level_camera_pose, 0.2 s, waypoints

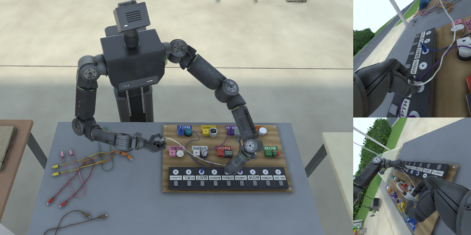R -29 1227 807, 70 11 71, 54 57 -62, 3, tips 15 28 90, 15 48 91, 6 38 53, -8 36 47, -18 35 43. L 292 1369 720, -7 99 10, 77 -1 64, 3, tips 12 -28 105, 13 -48 105, 5 -38 53, -9 -35 47, -18 -35 43. Base. Camera 1436, 2 79 61, 100 -3 0
R493807452570511571554557438003t500500500i500500500m500500500r500500500l500500500 L573842430493599510577499564003t500500500i500500500m500500500r500500500l500500500 B500500500

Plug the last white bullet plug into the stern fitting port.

R493807452570511571554557438000t501506498i501493496r500499500 L573845430493599510577499564000t501487496i502512496
